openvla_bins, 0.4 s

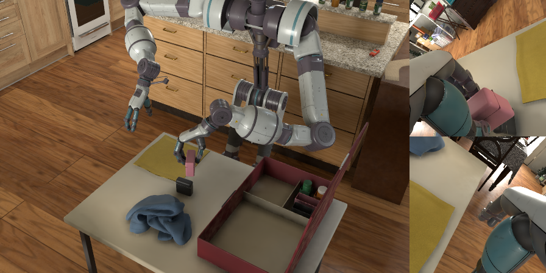R -305 -75 2132, 0 80 60, -52 51 -68, 119, tips 21 -14 152, 30 130 154, 6 130 155. L -59 92 1841, -3 90 43, 100 4 -3, 31, tips 22 -31 153, 30 -82 155, 6 -83 155. Base. Camera 1360, 1 -80 -60

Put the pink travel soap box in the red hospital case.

128 128 128 128 128 128 255 128 128 128 128 128 128 128 128 128 182 130 122 128 93 99 35 128 128 128 128 128 128 128 128 128 128 128 128
